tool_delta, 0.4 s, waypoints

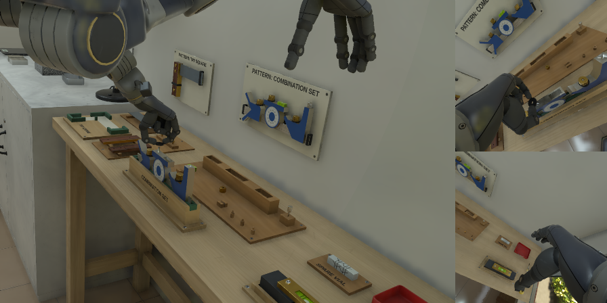R 151 92 680, 0 100 0, 83 0 56, 96, tips 15 -12 123, 21 106 124, 4 106 125, -13 107 122, -28 104 102. L -128 406 1094, 0 100 -1, -83 0 -56, 8, tips 17 -31 106, 18 -62 108, 6 -45 64, -10 -42 57, -22 -41 52. Base. Camera 534, 4 34 94, 99 -12 0

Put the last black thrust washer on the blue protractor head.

R500500500500500500500 L500501511500500500492t500498498i501505497m500500500r500500500l501501500
